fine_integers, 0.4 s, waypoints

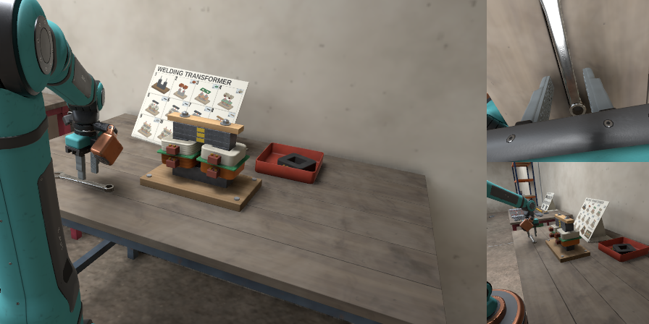R 405 322 40, -1 5 -100, 99 16 0, 40. Camera -224 -523 520, 81 44 -39, 51 -86 8
40499,32235,4047,-20030,-23600,-512,3985

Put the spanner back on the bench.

40496,32216,13032,-20026,-23601,-510,3985
